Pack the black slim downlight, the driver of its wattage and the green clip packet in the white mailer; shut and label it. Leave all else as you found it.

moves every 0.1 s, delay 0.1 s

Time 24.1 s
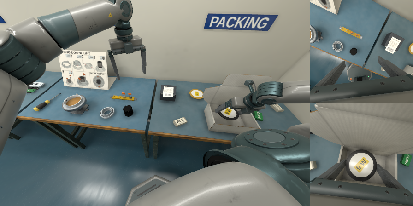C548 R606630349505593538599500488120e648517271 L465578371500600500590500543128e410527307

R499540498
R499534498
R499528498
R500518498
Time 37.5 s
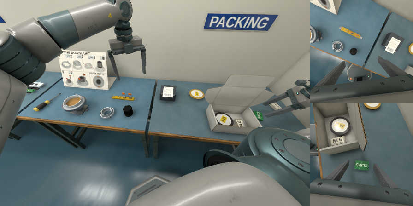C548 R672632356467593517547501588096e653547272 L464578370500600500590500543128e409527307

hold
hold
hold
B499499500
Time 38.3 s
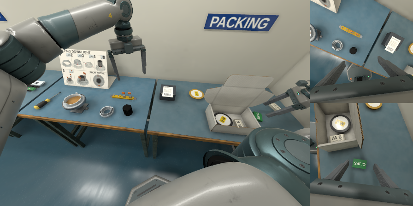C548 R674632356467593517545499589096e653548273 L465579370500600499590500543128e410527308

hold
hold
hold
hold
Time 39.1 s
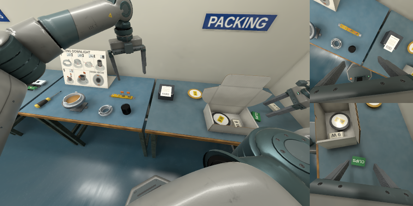C548 R673633356467593517545500589096e652548274 L465578370500600500590500543128e409527307

hold
hold
hold
hold
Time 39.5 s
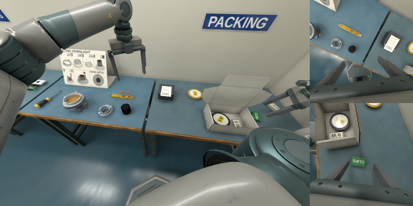C548 R673632357467593517545499589096e653548273 L464578370500600500590500543128e409527307

R495499497500501500500
R491498496
R487498494500502500500
R487498493500502500500
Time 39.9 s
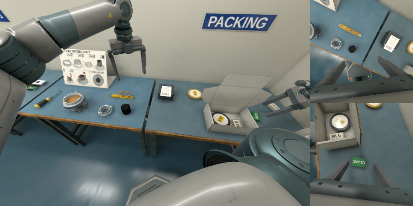C548 R671632356467593518546500589096e653548272 L464578370500600500590500543128e409527307

hold
R495499497
hold
hold
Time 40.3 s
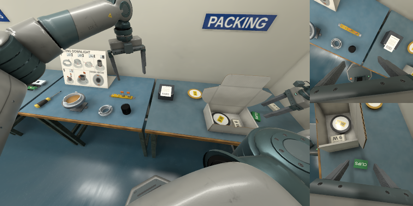C548 R669633355467593518547500588096e653547269 L464578370500600500590500543128e409527307

hold
L499499498
R499504499
R499513499
R499524499500501500500
R499533499
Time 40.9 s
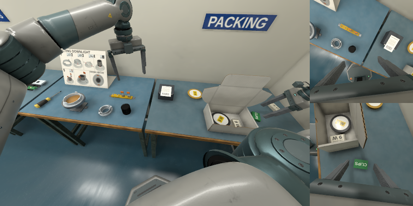C548 R668634355467593518547500588096e653547270 L464578370500600500590500543128e409527307

R498536500
R498534500500500500500
R499525499
R500514498
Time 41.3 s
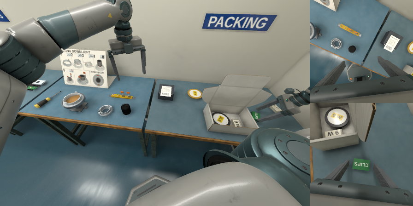C548 R668646355467593518548500588096e653551273 L464578370500600500590500543128e409527307

R500505499500500500471
R499500499
R499498499
hold
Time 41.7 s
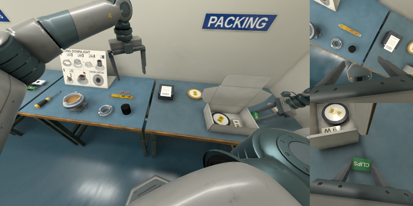C548 R668650355467593518548500588070e653552274 L464578370500600500590500543128e409527307

hold
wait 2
R500490499
R499480497
R497468490500504500500
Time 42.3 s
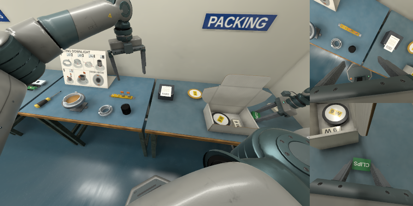C548 R668648355467593518548500588069e653552274 L464578370500600500590500543128e409527307

R493462480500508500500
R489464467500514500500
R485470458501518500500
R478473456501522500500
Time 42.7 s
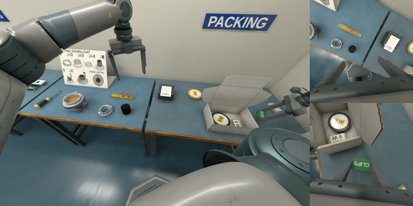C548 R666637348469593521557500582069e654546263 L464578370500600499590500543128e409527307

R471473459501523500500
R463471468500524501500
R457470476500524501500
R452473487500524501500
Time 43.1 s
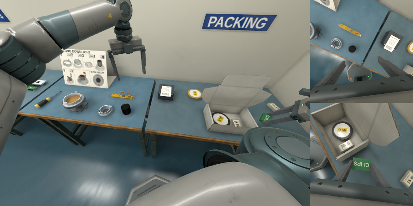C547 R657629336477593529577499564069e651535243 L464578371500600500590500543128e409527308

R448478495500524501500
R447486503500524501500
R448492508500524501500e487448528
R451497512500522501500e488452541
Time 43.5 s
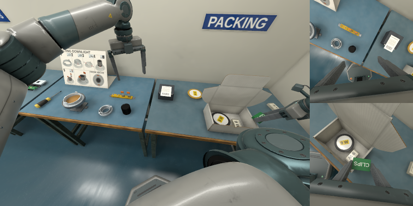C547 R641622335486593534591499541069e647519238 L464578371500600500590500543128e409527308

R454500513501520502500
R456502514501519502500e495479539
R458502513501518502500e501498531
R459502513500519501500
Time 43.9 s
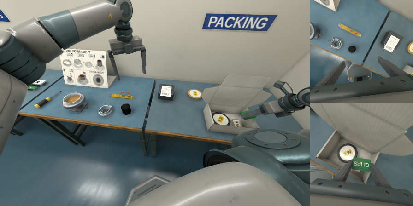C548 R626623339494593536598499519069e643504250 L465579371500600500590500543128e410527307

R456502515501519501500
R453502518501520501500
R457501518501517500500
R466501514501514500500
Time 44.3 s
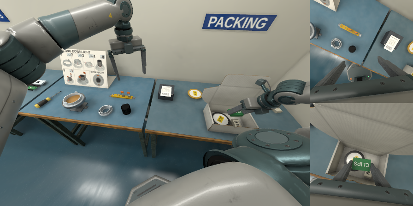C547 R611624345501593537600500498069e646511259 L465578371500600500590500543128e409527308

R479500508501509500500
hold
hold
hold
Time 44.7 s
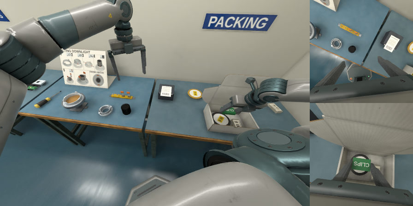C548 R604625348505593537599500488069e649518266 L465579370500600500590500543128e409527307

hold
hold
R498507499500501500500
R498516498
R498527498
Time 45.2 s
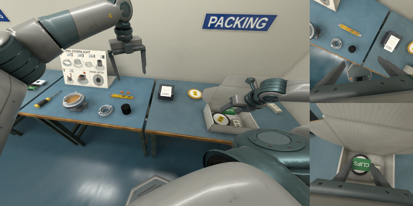C548 R604625348505593537599500487069e649519267 L465579371500600500590500543128e410527307

R499534498
R499536498
R499534498
R499529499
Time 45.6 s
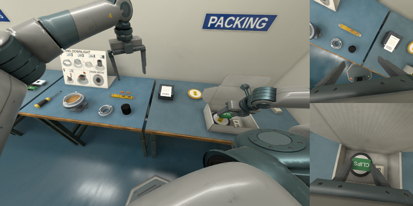C548 R604635348505593537599500487069e650524272 L465579370500600500590500543128e409527307

R499524499
R499515499
hold
hold
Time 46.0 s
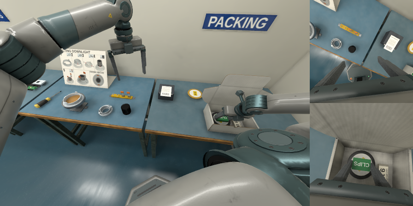C548 R604644348505593537599500487069e650529277 L465579370500600500590500543128e409527307

R500499498500500499517
hold
R500498499
R499498499500500500500
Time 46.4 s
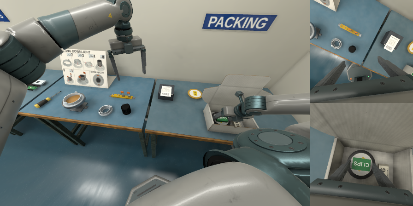C548 R604645348505593537599500486086e650530278 L465578370500600500590500543128e409527307

R499498499
hold
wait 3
R500488499e501498493
R500476499
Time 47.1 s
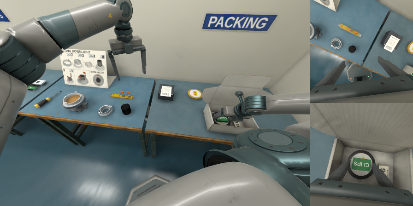C548 R604645348505593537599500486086e650530278 L465579370500600500590500543128e409527307

R500459499
R500448498
R499449498
R499457498
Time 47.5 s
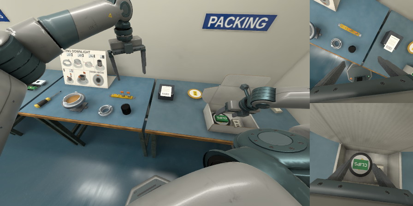C548 R604632348505593537599500486086e650524272 L465578370500600500590500543128e409527307

R499473499
hold
hold
hold
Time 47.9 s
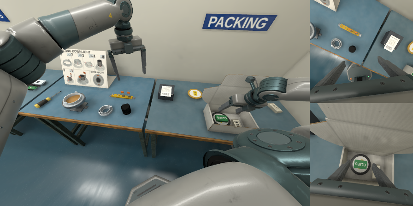C548 R604623348505593537599500486086e649518267 L465578371500600500590500543128e410527307

hold
hold
B497498493
B491495481
B483491467
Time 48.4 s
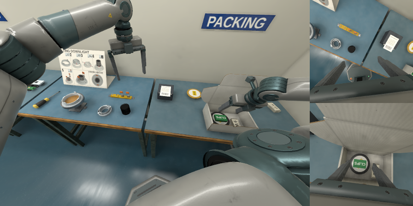C548 R604623347506593537599499486086e649518268 L465579370500600499590500543128e409527306

B477488455
B472486444
B468484436
B465483430
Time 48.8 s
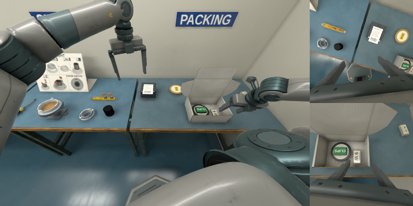C548 R604623347505593537599500486086e646518270 L465578370500600500590500543128e406527306

B463483427
B463483426
B464483428
B467484433
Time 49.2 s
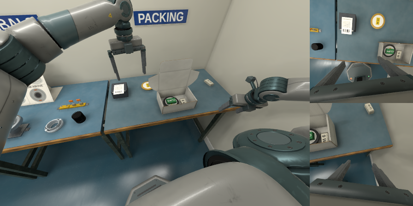C548 R604623347505593537599500486086e645518271 L465578370500600499590500543128e405527306

B471486441
B476488450
B482490462
B488493475
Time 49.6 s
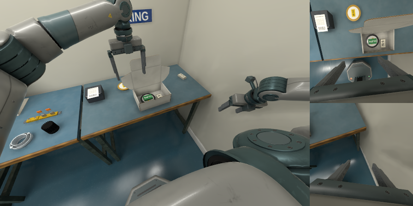C547 R603623348505593537599500487086e646518270 L464578371500600500590501543128e406527307

B494497488
hold
hold
hold
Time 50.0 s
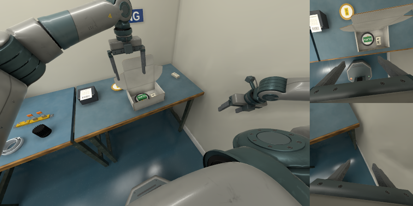C548 R603623348505593537599500487086e649518267 L464579371500600500590500543128e409527307

hold
hold
hold
hold
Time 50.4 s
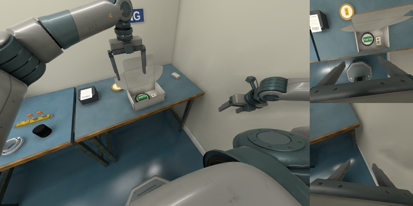C548 R604623348505593537599500486086e649518267 L465578370500600500590500543128e409527307

hold
R497494501500498500460 L496500499500498499460
R494488503500495499460 L493500499500495498460
R488477508499490499464 L486502500499490497460
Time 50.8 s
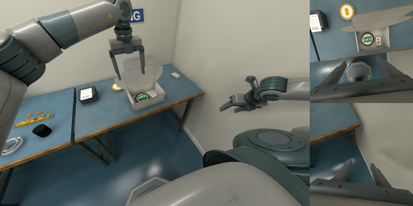C548 R603622348505593537599500487057e649518266 L464579371500600500590500544102e409527307

R482468513499485498500 L479503501498485495460
R478461517499481498500 L475504502498482494460
R475459520498478498500 L475504503498480493488
R468460527498478498500e499504525 L475505503498479493500
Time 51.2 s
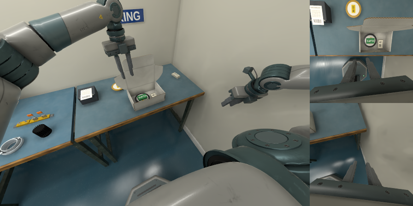C548 R598612352501593536600497504036e647515268 L458580371506600498581496558036e404529306

R462464533498479498500e500516540 L474505504498478493500
R461471534499480498500e500524546 L471507507498478493500
R464479531499479498500 L469509509498478493500
R467485528499478498500 L471510509497479493500
